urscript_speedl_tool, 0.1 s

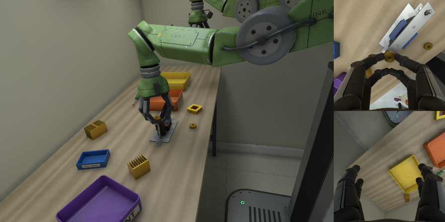R 139 206 1060, 0 100 0, -78 0 -63, 126, tips 18 -74 147, 18 74 147, -18 74 147, -18 -74 147. L -65 340 561, 2 100 -6, 93 0 37, 18, tips 18 17 146, 18 -17 146, -18 -6 142, -18 6 142. Base. Camera 435, -5 49 87, 99 11 0

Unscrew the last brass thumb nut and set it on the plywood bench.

speedl(in_tool([0.000, 0.000, 0.000, 0.00, 0.00, 0.00]), a=5) # right
rq_move(0) # right
set_thumb([0.000, 0.000, 0.000]) # right
set_index([0.000, 0.000, 0.000]) # right
set_middle([0.000, 0.000, 0.000]) # right
set_ring([0.000, 0.000, 0.000]) # right
speedl(in_tool([0.012, 0.039, -0.003, -0.10, 0.02, -2.16]), a=5) # left
rq_move(249) # left
set_thumb([-0.002, 0.029, 0.018]) # left
set_index([0.000, -0.058, 0.032]) # left
set_middle([0.000, -0.032, 0.014]) # left
set_ring([0.000, 0.021, 0.018]) # left
set_base([0.000, 0.000, 0.00])
